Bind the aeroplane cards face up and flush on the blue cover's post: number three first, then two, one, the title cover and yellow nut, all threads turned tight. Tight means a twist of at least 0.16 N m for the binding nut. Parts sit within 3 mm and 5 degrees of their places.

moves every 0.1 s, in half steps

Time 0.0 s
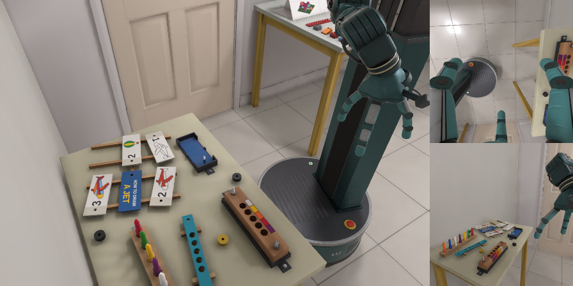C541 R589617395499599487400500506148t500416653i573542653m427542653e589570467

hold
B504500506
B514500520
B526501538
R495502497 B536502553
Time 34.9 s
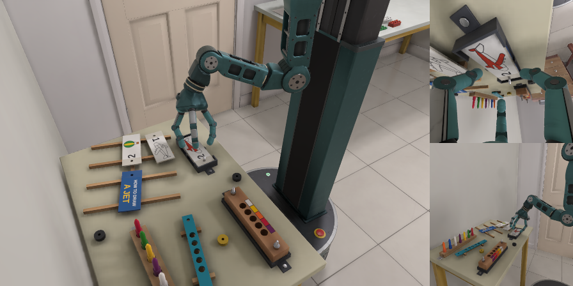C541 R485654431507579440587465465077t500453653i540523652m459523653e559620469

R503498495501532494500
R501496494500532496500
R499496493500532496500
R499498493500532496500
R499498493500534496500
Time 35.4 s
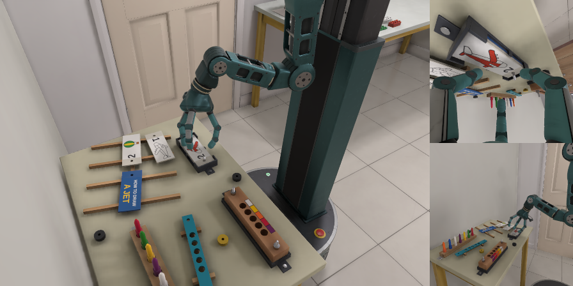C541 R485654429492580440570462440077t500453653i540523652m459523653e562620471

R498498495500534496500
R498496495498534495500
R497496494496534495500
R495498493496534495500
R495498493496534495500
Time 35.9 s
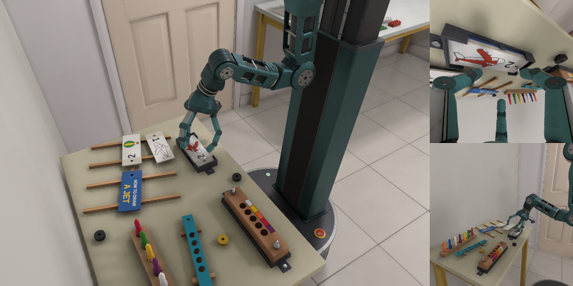C541 R484653427476579443546457422077t500453653i540523652m459523653e563620473

R495498493496534495500
R495498493493534496500
R493498492493536496500
R492498494491536495500
R492498494491534495500
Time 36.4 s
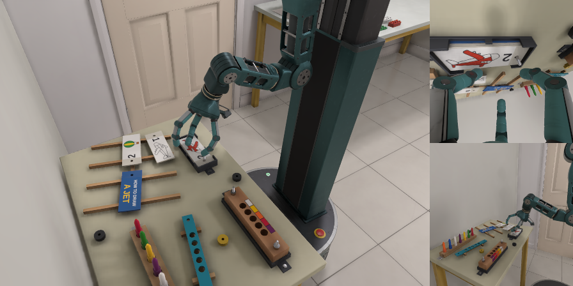C541 R482652425461576449516451415077t500453653i540523652m459523653e561620473

R492498494489534494500
R489496494489534494500
R488496496488534496500
R488498496487534495500
R489498494485534494500
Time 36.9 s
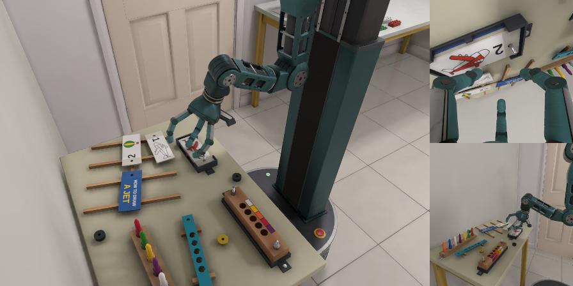C541 R478652424448573455485441421077t500453653i540523652m459523653e557620472

R488496496485534494500
R486496497485534494500
R486498497485534494500
R486498497485534494500
R485496499483534493500
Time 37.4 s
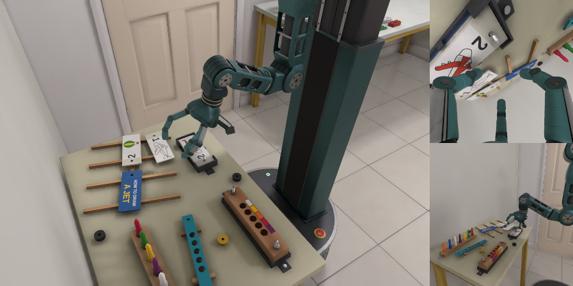C541 R474651424439570464458432440077t500453653i540523652m459523653e554621469

R484496500483534493500
R484496500483534493500
R484496500481532492500
R484496500481532492500
R486496501481532492500
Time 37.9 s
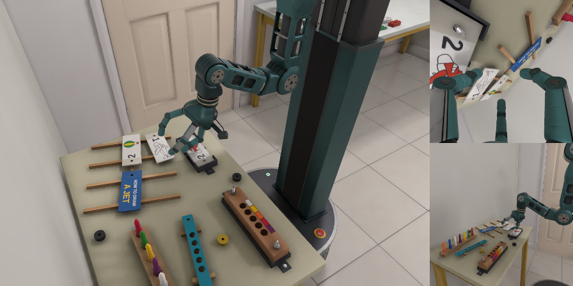C541 R470649424433569472438428469077t500453653i540523652m459523653e550621467

R485496503481532492500
R482498504481534492500
R483498502482534491500
R485498503482532491500
R485498503481532492500
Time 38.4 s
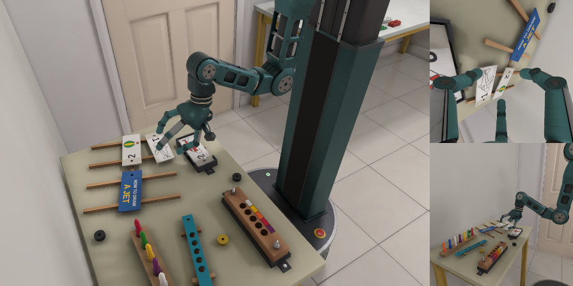C541 R465649425432571482428431503077t500453653i540523652m459523653e546620465

R486498504483532493500
R486496506484532491500
R486498506482534491500
R486500506484534491500
R486500504484534491500
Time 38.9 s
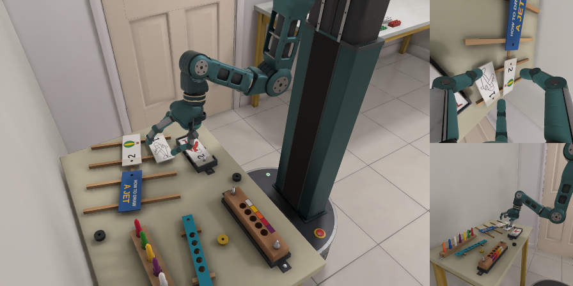C541 R461649427434574493429440537077t500453653i540523652m459523653e543620464

R486498504483534493500
R487500507485534494500
R489500508486534492500
R490500506486534492500
R490500506486534492500
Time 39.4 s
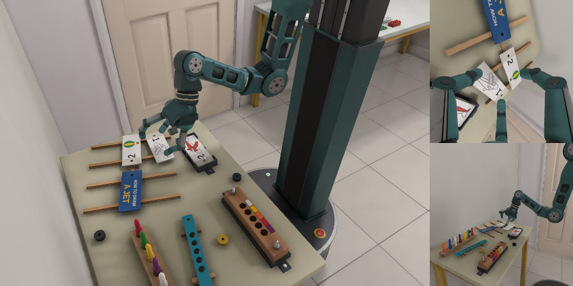C541 R458649429438579503442452566077t500453653i540523652m459523653e540620463

R490500506487534495500
R491502509487536495500
R494502508488536493500
R494502508489536494500
R494502508490536497500
